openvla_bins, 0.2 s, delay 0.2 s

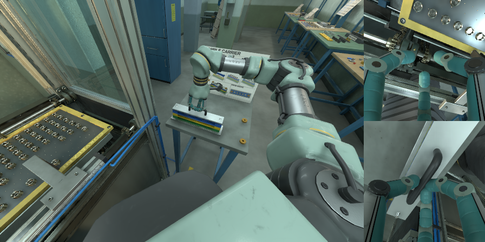R 80 -65 619, 2 65 76, -43 69 -58, 6, tips 0 -16 146, 6 6 143, -5 6 143. L -566 209 223, 0 68 73, -47 -65 60, 32, tips 0 24 147, 21 -12 147, -20 -12 147. Base. Head -27 47. Camera 532, 0 -68 -73

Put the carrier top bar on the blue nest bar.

128 128 128 128 128 128 0 128 126 129 129 129 129 127 129 129 128 128 128 128 128 128 56 128 128 128 128 128 128 128 128 128 128 128 128 128 128
